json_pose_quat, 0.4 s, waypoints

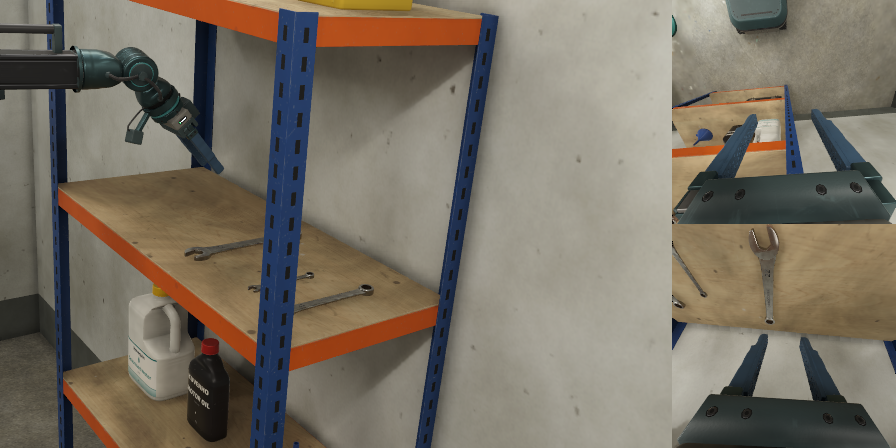R 935 -273 1265, 64 -1 -77, 0 100 -1, 47. L 652 170 1209, 0 0 -100, 0 100 0, 80. Camera 169 -1562 1702, 61 72 -34, 78 -62 9
{"right": {"position": [0.935, -0.273, 1.265], "rotation": [0.341, 0.001, 0.940, -0.004], "gripper": 0.047}, "left": {"position": [0.652, 0.170, 1.209], "rotation": [0.000, 0.001, -1.000, -0.001], "gripper": 0.080}}

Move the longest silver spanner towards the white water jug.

{"right": {"position": [0.990, -0.313, 1.314], "rotation": [0.469, 0.001, 0.883, -0.004]}, "left": {"position": [0.652, 0.170, 1.210]}}
